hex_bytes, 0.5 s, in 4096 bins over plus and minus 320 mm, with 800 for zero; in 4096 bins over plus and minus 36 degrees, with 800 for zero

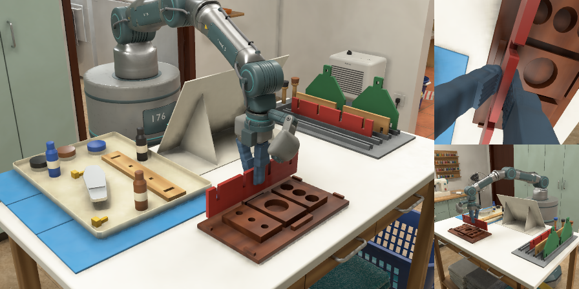R 94 567 1066, -1 100 1, 70 1 -72, 8. Base. Camera 1513, 0 41 91, 100 1 0

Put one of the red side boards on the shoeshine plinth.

8177FC8527F47C6802FFF800800800
